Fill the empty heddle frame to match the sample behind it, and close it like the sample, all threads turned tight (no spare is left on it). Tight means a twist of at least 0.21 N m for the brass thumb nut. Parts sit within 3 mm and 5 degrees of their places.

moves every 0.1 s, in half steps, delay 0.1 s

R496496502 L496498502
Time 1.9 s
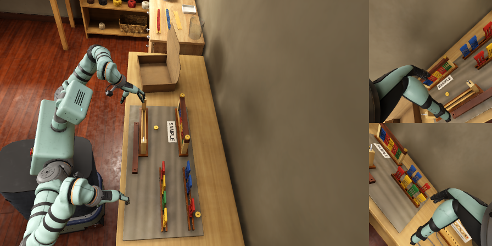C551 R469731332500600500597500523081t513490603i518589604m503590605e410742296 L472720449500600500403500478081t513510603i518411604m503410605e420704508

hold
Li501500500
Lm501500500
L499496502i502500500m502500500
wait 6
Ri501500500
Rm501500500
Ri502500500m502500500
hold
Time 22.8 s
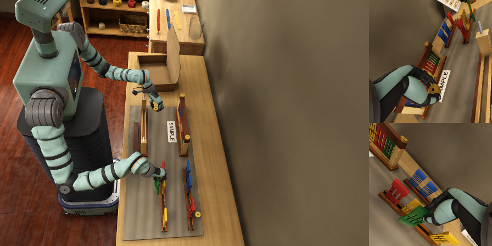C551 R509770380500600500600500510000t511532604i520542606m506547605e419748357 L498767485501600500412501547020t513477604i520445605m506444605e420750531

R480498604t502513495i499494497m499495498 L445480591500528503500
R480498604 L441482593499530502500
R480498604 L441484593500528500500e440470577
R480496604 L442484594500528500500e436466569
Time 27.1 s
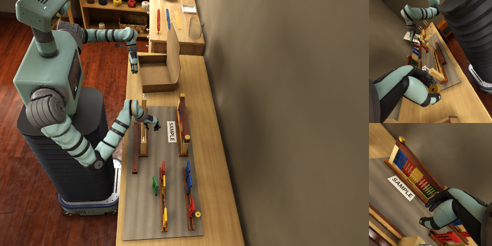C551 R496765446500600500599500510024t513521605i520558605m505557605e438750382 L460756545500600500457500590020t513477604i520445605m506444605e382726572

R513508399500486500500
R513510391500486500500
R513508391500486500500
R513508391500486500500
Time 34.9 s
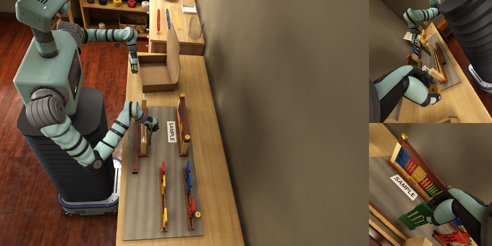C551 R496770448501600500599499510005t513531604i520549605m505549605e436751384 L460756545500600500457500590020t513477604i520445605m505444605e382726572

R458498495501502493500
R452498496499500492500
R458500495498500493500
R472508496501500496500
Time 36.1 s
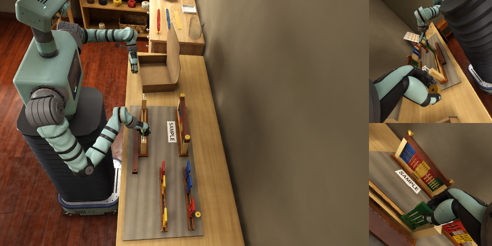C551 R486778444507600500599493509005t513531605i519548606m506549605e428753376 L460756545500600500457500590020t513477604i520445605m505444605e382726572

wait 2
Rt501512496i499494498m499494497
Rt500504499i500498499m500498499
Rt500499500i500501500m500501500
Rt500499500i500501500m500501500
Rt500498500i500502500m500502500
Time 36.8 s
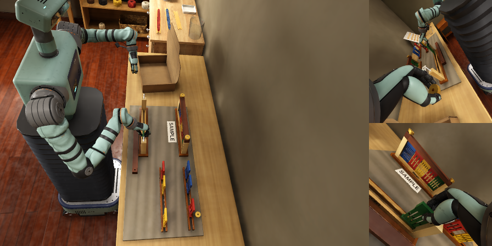C551 R486779444507600500599493510006t513530605i520549606m505549605e428753376 L460756545500600500457500590020t513477604i520445605m505444605e382726572

Rt500498500i500502500m500502500
Rt500494500i500505500m500505500
Rt500491500i500508500m500508500
hold
hold
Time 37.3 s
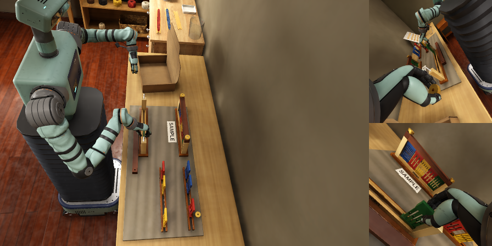C551 R486779444507600500599493510019t512524605i520555606m505555605e428753376 L460756545500600500457500590020t513477604i520445605m505444605e382726572

hold
hold
hold
hold
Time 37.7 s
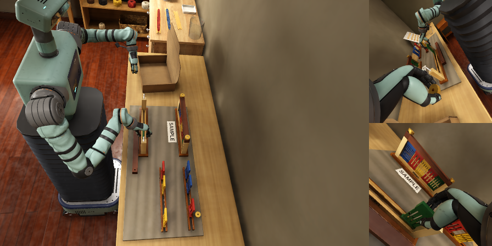C551 R486779444507600500599493510027t512520605i520559606m505559605e428753376 L460756545500600500457500590020t513477604i520445605m505444605e382726572

R498494496
R498470496
R501442496e505502516
R508426486e509500517
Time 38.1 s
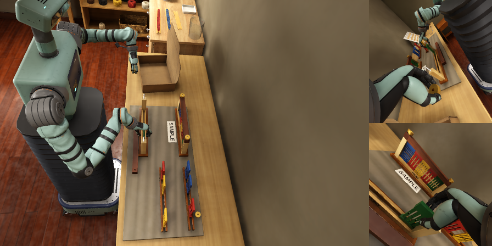C551 R486778444507600500599493509027t512520605i520559606m505559605e427753376 L460756545500600500457500590020t513477604i520445605m505444605e382726572

R518424471e511498511
R532450446500500503500e517492485
R546482424499500504500e518482453 Lt499484495
R555500413e517474435
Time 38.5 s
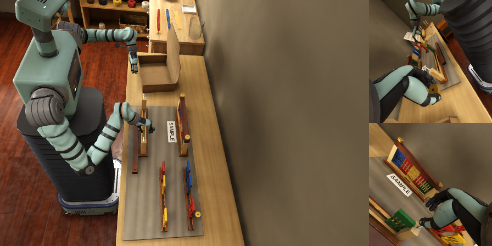C551 R490763438506600500599494510027t512520605i520559606m505559605e430752377 L460756545500600500457500590020t513477604i520445605m505444605e382726572

R557506410500500503500e517468429
R557510407500500503500
R557510410500500503500
R553514415500500503500
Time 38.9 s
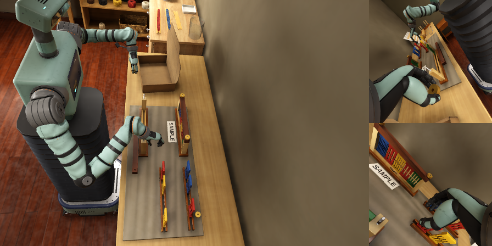C551 R503764418503600500599497510027t512520605i520559606m505559605e434746362 L460756545500600500457500590020t511477604i520445605m505444605e382726572

R547520423500500503500 Lt502485495
R534530443
R520540465
R510546480500500500500
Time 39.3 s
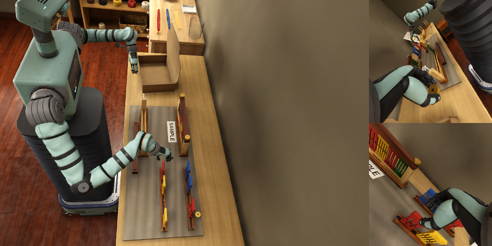C551 R514770402500600501599500510027t512520605i520559606m505559605e435740353 L460756545500600500457500590020t512477604i520445605m505444605e382726572

R503548490
R500540497
R498528499
R497514500
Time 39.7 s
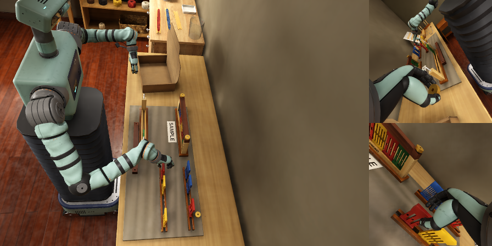C551 R516780400500600501599500510027t512520605i520559606m505559605e433741353 L460756545500600500457500590020t512477604i520445605m505444605e382726572

R497504500
hold
hold
hold
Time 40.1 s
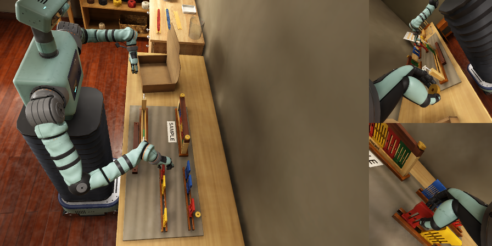C551 R516783400500600500599500510027t512520605i520559606m505559605e433742353 L460756545500600500457500590020t512477604i520445605m505444605e382726572

hold
Lt503485496
hold
hold
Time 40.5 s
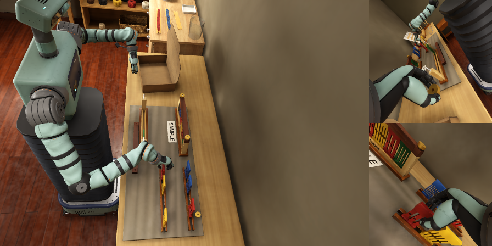C551 R516782400500600501599500510027t512520605i520559606m505559605e433742353 L460756545500600500457500590020t512477604i520445605m505444605e382726572

hold
Rt500508500i500494500m500495500
hold
Ri500494500m500495500
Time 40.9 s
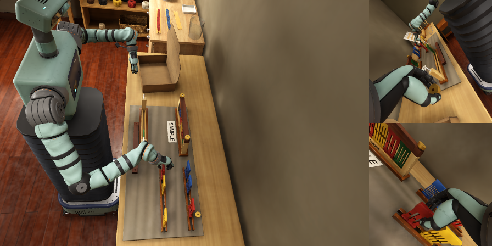C551 R516782400500600501599500510025t512521605i520558606m505558605e433742353 L460756545500600500457500590020t514477604i520445605m505444605e382726572

Rt500506500i500494500m500495500
Rt500505500i500494500m500495500
Rt500506500i500493500m500495500 Lt500485496
Rt500503500i500496500m500495500
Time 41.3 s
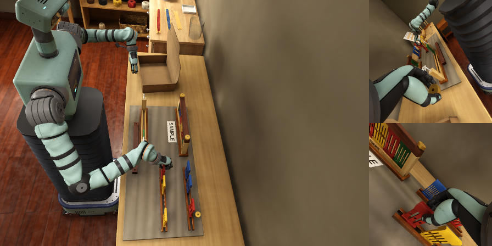C551 R516782400500600501599500510009t512529605i520550606m505552605e433742353 L460756545500600500457500590020t514477604i520445605m505444605e382726572

Rt500501499i500499499m500494500
Rt501508498i499495498m500498499
Rt502515495i499492497m500497497
Rt502521492i498490497m499495496
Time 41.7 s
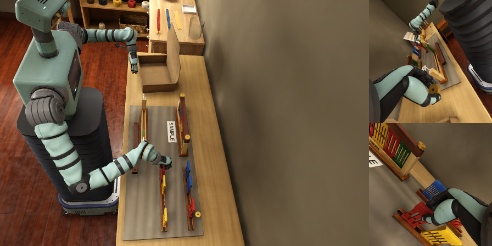C551 R516782400500600501599500510007t512528605i520548606m506548606e433742353 L460756545500600500457500590020t513477604i520445605m505444605e382726572

Rm499493496
R497484500i497489496
R497462500t502518493
R496446505
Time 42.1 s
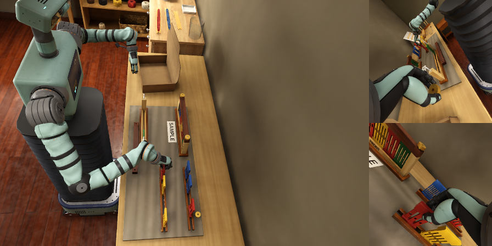C551 R516782400500600501599500510005t512531605i520548606m505549605e433741353 L460756545500600500457500590020t513477604i520445605m505444605e382726572

R495442514
R488454531
R481476551
R475490572
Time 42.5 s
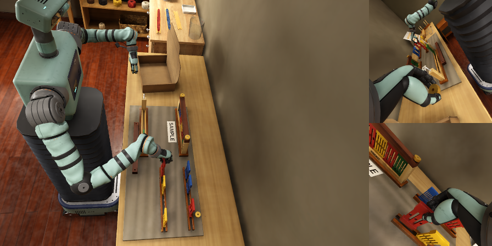C551 R515771404500600501599500510005t512531605i520548606m505549605e435741354 L460756545500600500457500590020t513477604i520445605m505444605e382726572

R471496586
R467498591e511524561
R466496593e509522563
R466496593500500500500e507520569
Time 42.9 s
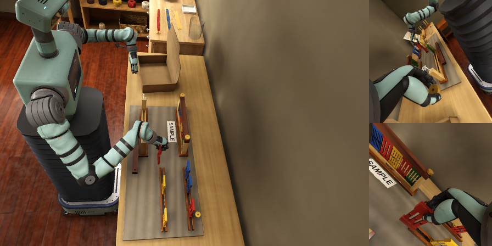C551 R508770422500600500600500510005t512531605i520548606m505549605e437746366 L460756545500600500457500590020t513477604i520445605m505444605e382726572

R467498591e505516572
R467498591e502514572
R469496590e511504564
R470496581e528490545
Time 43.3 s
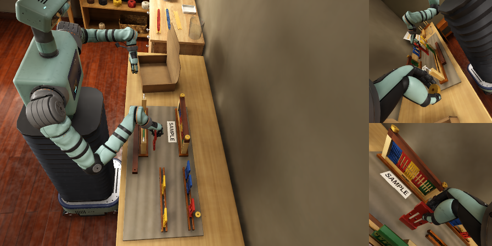C551 R502770440500600500600500510005t512531605i520548606m505549605e438750382 L460756545500600500457500590020t513477604i520445605m505444605e382726572

R475496569e533486533
R481498551e520492530
R484498533e505498526
R491496518
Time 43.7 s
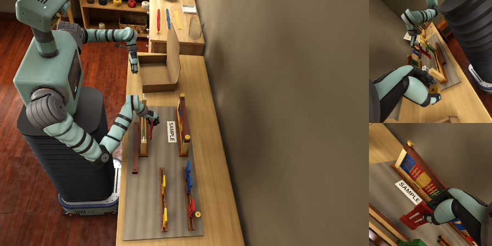C551 R495770459500600500600500510005t512531605i520548606m505549605e443748391 L460756545500600500457500590020t513477604i520445605m505444605e382726572

R495496506
R497498500
hold
hold
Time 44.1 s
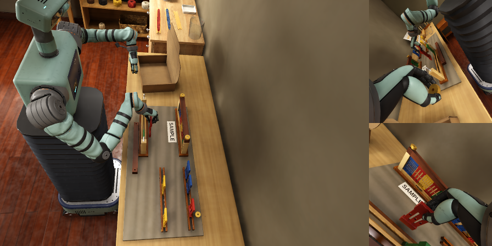C551 R494770462500600500600500510005t512531605i520548606m505549605e443748393 L460756545500600500457500590020t513477604i520445605m505444605e382726572

hold
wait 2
R498496496 Lt499485496
hold
R498498496
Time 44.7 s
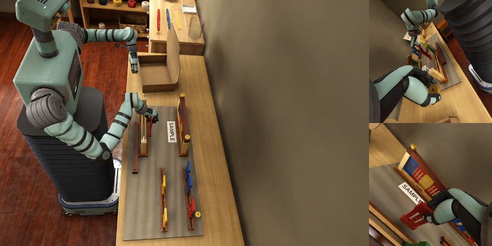C551 R494770462500600500599500510005t512531605i520548606m505549605e443748393 L460756545500600500457500590020t512477604i520445605m505444605e382726572

hold
hold
R478496496503502500500 Lt502484495
R458496495505506496500
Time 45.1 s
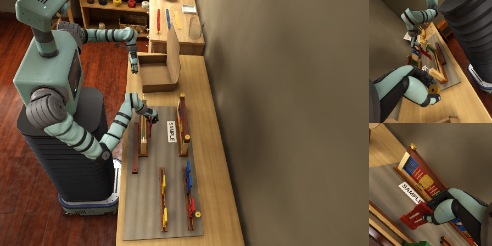C551 R494770461500600501600500510005t512531605i520548606m505549605e442748393 L460756545500600500457500590020t512477604i520445605m505444605e382726572

R455498496506506495500
R461500495505504496500
R475506496
R488512496
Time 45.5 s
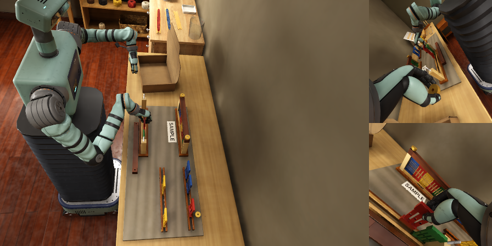C551 R485770461503600505600497506005t512531605i520548606m505549605e435752391 L460756545500600500457500590020t512477604i520445605m505444605e382726572

R495518496e503498487
R499522494
R501520488
R499516484
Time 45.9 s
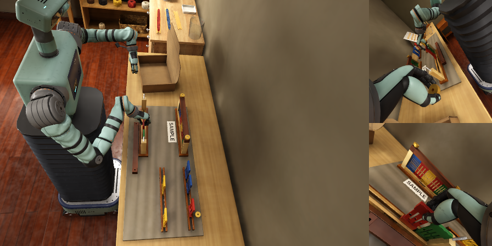C551 R484775460503600505600497506005t512531605i520548606m505549605e435752389 L460756545500600500457500590020t512477604i520445605m505444605e382726572

R498514486
R497512490
R498506496
R500502497
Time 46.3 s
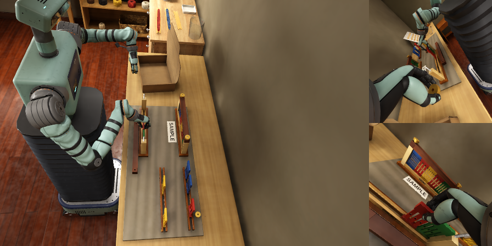C551 R484779458503600505600497506005t512531605i520548606m505549605e434752385 L460756545500600500457500590020t512477604i520445605m505444605e382726572

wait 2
Rt502514495i499491497m500495498
Rt501505499i500497499m500498499
Rt500499500i500501500m500501500
Rt500499500m500501500
Rt500499500i499502500m500502500
Rt500498500i499502500m500502500
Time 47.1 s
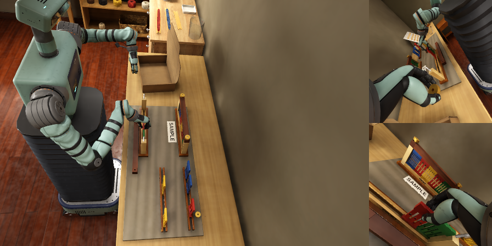C551 R484779458503600505600497506009t512529605i520549606m505550605e434752385 L460756545500600500457500590020t512477604i520445605m505444605e382726572

Rt500494500i500507500m500505500
Rt500490499i500510499m500510500
Rt500492499i500508499m500507500
Ri500504499
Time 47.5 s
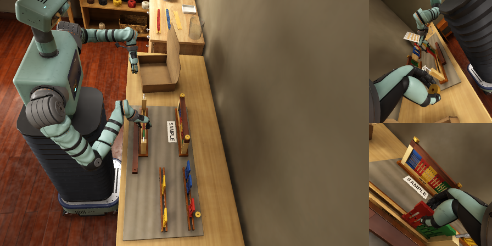C551 R484779458503600505600497506019t512524605i520555606m505556605e434752385 L460756545500600500457500590020t512477604i520445605m505444605e382726572

hold
Rt501500500
hold
hold
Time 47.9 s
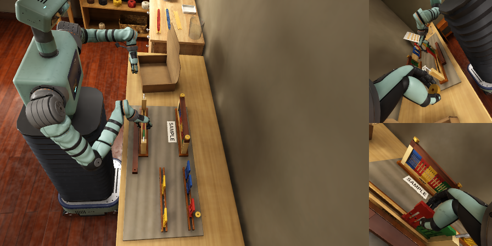C551 R484779458503600505600497506028t512519604i520559605m505560605e434752385 L460756545500600500457500590020t512477604i520445605m505444605e382726572

R498492499
R498470499
R498442496e501502516
R500422490e501502521
